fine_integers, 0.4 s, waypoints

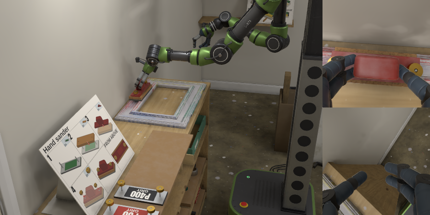R 524 -343 1025, 49 -13 -86, -73 -61 -32, 28, tips 0 -24 145, 12 22 146, -12 22 147. L 746 106 949, 48 -1 -88, -2 -100 0, 58, tips 0 38 145, 12 -38 146, -12 -36 146. Base. Camera 64 1941 1781, 27 -85 -45, -96 -28 -3
52436,-34299,102493,-26073,13350,-7804,2847,0,-2357,14518,1151,2185,14648,-1152,2215,14656,74564,10558,94890,30394,-275,7840,5791,0,3818,14455,1152,-3770,14627,-1152,-3595,14591,0,0,0

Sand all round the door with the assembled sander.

52429,-34317,102487,-26087,13354,-7820,2784,0,-2364,14514,1152,2206,14660,-1152,2137,14645,74776,22882,94899,30371,-118,7900,4320,0,1025,13752,1151,-1247,14068,-1151,-1286,14047,-4,-65,0
